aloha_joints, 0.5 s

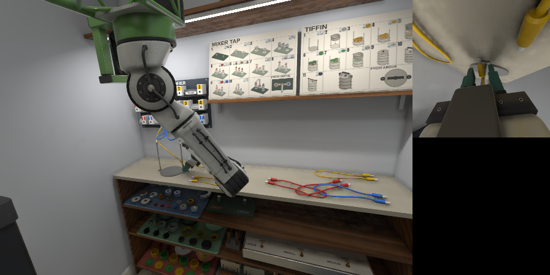R joints 60 35 -99 110 51 -58 131, 807 184 37, 27 67 -70, -95 5 -32, 33. Torso joints 464. Base. Camera -94 -295 476, 90 34 -26, 34 -94 -7
[1.042, 0.605, -1.722, 1.919, 0.895, -1.020, 2.292, 0.35, 0.464, 0.000, 0.000, 0.000]

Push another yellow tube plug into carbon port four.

[1.041, 0.605, -1.722, 1.917, 0.896, -1.020, 2.291, 0.00, 0.464, 0.000, 0.000, 0.000]
